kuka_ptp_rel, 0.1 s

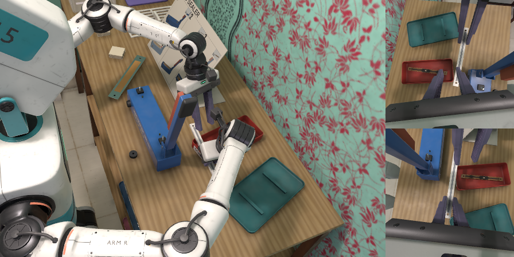R joints 101 28 -95 77 -66 76 -42, 540 -59 134, 1 37 -93, 100 -1 0, 17. L joints 110 27 -103 77 -63 70 -26, 567 62 163, 12 -35 -93, -95 -31 0, 38. Torso joints 302. Base. Camera 183 -594 1028, 30 57 -76, 93 -36 10

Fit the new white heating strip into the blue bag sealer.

R: PTP_REL {A1 0.04, A2 0.01, A3 0.01, A4 0.17, A5 -0.02, A6 -0.04, A7 0.16}
R: GRIP(0.3)
L: PTP_REL {A1 -0.58, A2 0.16, A3 1.08, A4 0.16, A5 0.57, A6 1.47, A7 -4.65}
